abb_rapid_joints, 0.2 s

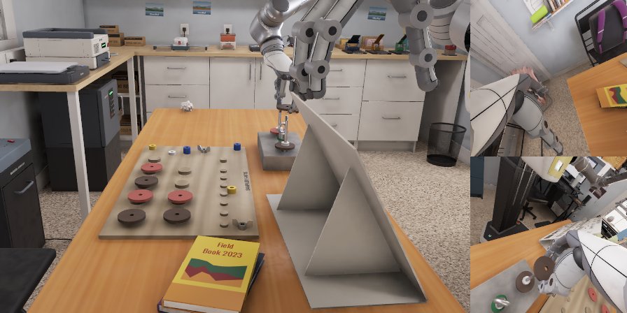R joints 49 108 -63 117 140 -66 -93, 388 -460 181, 0 0 -100, -17 99 0, 51, tips 13 17 134, 26 84 136, 7 83 135, -11 47 60. L joints 62 65 -31 120 65 -98 57, 638 283 389, 0 0 -100, -100 0 0, 104, tips 9 10 133, 25 -112 135, 6 -113 135, -11 -113 131. Torso joints 653. Base. Camera 864 626 453, -27 -90 -34, -96 28 2
T_ROB_R: MoveAbsJ [48.8,107.8,-63.3,117.4,139.8,-65.9,-92.8], vmax, fine, tool0;
T_ROB_R: g_MoveTo 50.6;
T_ROB_R: Set_thumb [13.0,16.8,134.1];
T_ROB_R: Set_index [25.8,83.8,135.5];
T_ROB_R: Set_middle [6.9,83.4,135.4];
T_ROB_R: Set_ring [-10.7,47.0,60.0];
T_ROB_L: MoveAbsJ [61.8,64.5,-30.5,119.7,65.3,-98.2,57.1], vmax, fine, tool0;
T_ROB_L: g_MoveTo 103.7;
T_ROB_L: Set_thumb [8.8,10.0,133.1];
T_ROB_L: Set_index [24.9,-112.4,134.8];
T_ROB_L: Set_middle [6.5,-112.6,135.3];
T_ROB_L: Set_ring [-11.3,-113.3,131.3];
Set_torso [652.6];
Set_base [0.0,0.0,0.0];

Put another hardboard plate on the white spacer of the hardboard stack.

T_ROB_R: MoveAbsJ [47.6,107.3,-64.0,116.9,139.2,-64.9,-94.1], vmax, fine, tool0;
T_ROB_R: g_MoveTo 35.6;
T_ROB_R: Set_thumb [13.0,32.9,132.1];
T_ROB_R: Set_index [24.8,75.5,134.5];
T_ROB_R: Set_middle [6.8,76.5,134.1];
T_ROB_R: Set_ring [-10.7,46.4,60.2];
Set_base [0.1,0.0,0.0];
